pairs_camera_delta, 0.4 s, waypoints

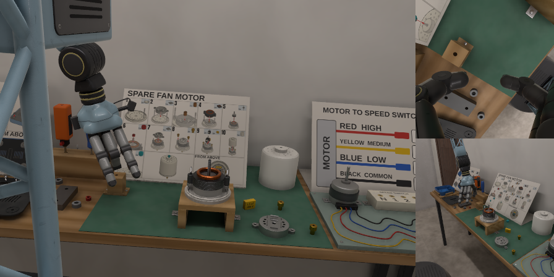R -256 67 957, 14 91 39, 48 28 -83, 48, tips 0 -37 159, 30 121 161, 0 34 160, -30 125 157. Base. Camera 1285, 6 -95 -32

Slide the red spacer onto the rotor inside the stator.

position x=-77 y=+55 z=+31 rotation rx=-5.3 ry=-1.6 rz=+11.3 grip=-1 thumb thumb_x=+0 thumb_y=+1 thumb_z=-2 index index_x=+0 index_y=+5 index_z=-5 middle middle_x=+0 middle_y=+1 middle_z=+0 ring ring_x=+0 ring_y=-1 ring_z=+1
